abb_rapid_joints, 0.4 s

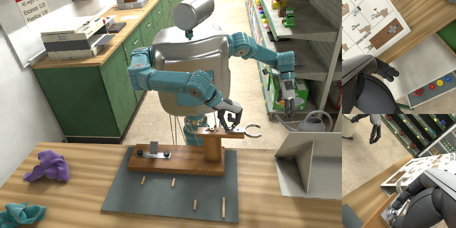R joints 110 3 -89 55 118 -66 -37, 562 83 210, 0 -1 -100, 5 100 -1, 3, tips 9 34 123, 17 59 125, 6 45 63. L joints -19 51 42 144 61 -93 23, 330 388 82, -13 0 -99, -99 0 13, 96, tips 15 12 123, 21 -106 124, 4 -106 125. Torso joints 242. Base. Camera 1286 -91 812, -81 -4 -58, 5 99 -13
T_ROB_R: MoveAbsJ [109.8,2.5,-88.7,55.4,117.8,-66.4,-36.9], vmax, fine, tool0;
T_ROB_R: g_MoveTo 3.1;
T_ROB_R: Set_thumb [9.1,33.8,123.3];
T_ROB_R: Set_index [16.7,58.7,124.7];
T_ROB_R: Set_middle [6.4,45.2,63.1];
T_ROB_L: MoveAbsJ [-18.8,51.0,42.1,144.0,61.0,-92.5,22.5], vmax, fine, tool0;
T_ROB_L: g_MoveTo 96.0;
T_ROB_L: Set_thumb [15.1,12.0,123.1];
T_ROB_L: Set_index [21.2,-105.7,124.2];
T_ROB_L: Set_middle [4.1,-106.2,125.3];
Set_torso [242.4];
Set_base [0.0,0.0,0.0];

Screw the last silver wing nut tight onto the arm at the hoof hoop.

T_ROB_R: MoveAbsJ [110.5,4.6,-90.0,60.1,115.6,-62.6,-29.1], vmax, fine, tool0;
T_ROB_R: g_MoveTo 0.0;
T_ROB_R: Set_thumb [19.1,51.8,118.3];
T_ROB_R: Set_index [18.1,43.0,118.7];
T_ROB_R: Set_middle [6.4,45.3,63.0];
T_ROB_L: MoveAbsJ [-18.8,51.1,42.1,144.0,61.0,-92.5,22.6], vmax, fine, tool0;
